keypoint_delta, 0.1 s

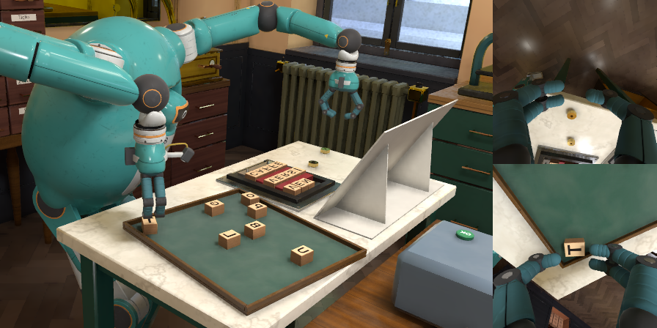R -160 474 995, 1 100 0, 29 0 -96, 38, tips 0 -28 130, 12 27 131, -12 27 131. L 313 442 1667, 0 100 0, 92 1 -39, 28, tips 0 23 130, 12 -22 131, -12 -22 131. Base. Camera 523, 2 34 94, 100 -6 0

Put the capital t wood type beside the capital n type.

R500512500498500504501500496t500500500i500500500m500500500 L500500500496500501504500497t500501500i500500500m500500500
